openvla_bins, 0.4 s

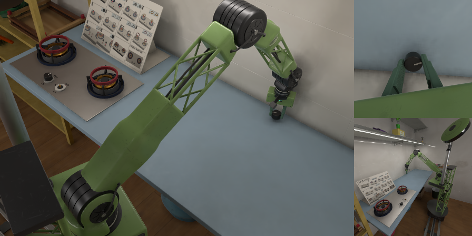R 436 -10 1713, 1 69 72, -93 -25 25, 38. Base. Camera 2077, 0 -72 -70

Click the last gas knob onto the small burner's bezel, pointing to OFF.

119 88 86 127 152 151 71 128 128 128
